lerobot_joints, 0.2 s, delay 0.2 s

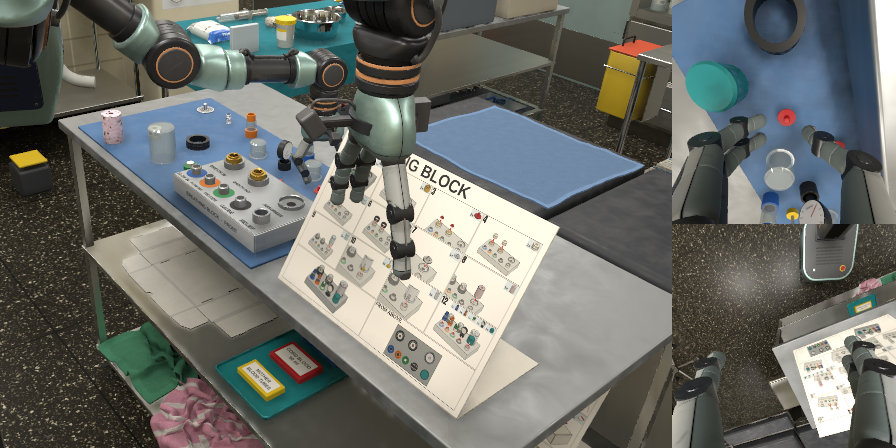R joints -14 129 120 118 -59 -63, 409 -385 364, 0 0 -100, 0 100 0, 126, tips 0 -75 146, 12 74 147, -12 74 147. L joints 40 9 44 7 -84 -9, 611 327 45, 0 0 -100, -100 4 0, 38, tips 0 28 146, 12 -27 147, -12 -27 147. Torso joints 861. Base. Camera 139 -960 736, 32 80 -51, 94 -34 6
{"right_j1.pos": -13.6, "right_j2.pos": 128.7, "right_j3.pos": 120.3, "right_j4.pos": 118.2, "right_j5.pos": -59.4, "right_j6.pos": -62.8, "right_grip.pos": 100, "right_thumb_x.pos": 0.0, "right_thumb_y.pos": -74.9, "right_thumb_z.pos": 145.6, "right_index_x.pos": 11.5, "right_index_y.pos": 73.6, "right_index_z.pos": 146.7, "right_middle_x.pos": -11.5, "right_middle_y.pos": 73.6, "right_middle_z.pos": 146.7, "left_j1.pos": 40.4, "left_j2.pos": 9.1, "left_j3.pos": 44.0, "left_j4.pos": 7.1, "left_j5.pos": -84.4, "left_j6.pos": -9.0, "left_grip.pos": 30, "left_thumb_x.pos": 0.0, "left_thumb_y.pos": 28.4, "left_thumb_z.pos": 145.7, "left_index_x.pos": 11.5, "left_index_y.pos": -27.2, "left_index_z.pos": 146.5, "left_middle_x.pos": -11.5, "left_middle_y.pos": -27.0, "left_middle_z.pos": 146.7, "t1.pos": 861.0, "forward.pos": 0.0, "left.pos": 0.0, "turn_left.pos": 0.0}

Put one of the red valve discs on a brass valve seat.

{"right_j1.pos": -13.6, "right_j2.pos": 128.7, "right_j3.pos": 120.2, "right_j4.pos": 118.2, "right_j5.pos": -59.3, "right_j6.pos": -62.9, "right_grip.pos": 100, "right_thumb_x.pos": 0.0, "right_thumb_y.pos": -74.9, "right_thumb_z.pos": 145.6, "right_index_x.pos": 11.5, "right_index_y.pos": 73.6, "right_index_z.pos": 146.8, "right_middle_x.pos": -11.5, "right_middle_y.pos": 73.6, "right_middle_z.pos": 146.8, "left_j1.pos": 40.6, "left_j2.pos": 9.0, "left_j3.pos": 41.1, "left_j4.pos": 6.9, "left_j5.pos": -81.7, "left_j6.pos": -9.3, "left_grip.pos": 21, "left_thumb_x.pos": 0.0, "left_thumb_y.pos": 21.3, "left_thumb_z.pos": 145.6, "left_index_x.pos": 11.5, "left_index_y.pos": -20.3, "left_index_z.pos": 146.5, "left_middle_x.pos": -11.5, "left_middle_y.pos": -20.1, "left_middle_z.pos": 146.7, "t1.pos": 861.0, "forward.pos": 0.0, "left.pos": 0.0, "turn_left.pos": 0.0}
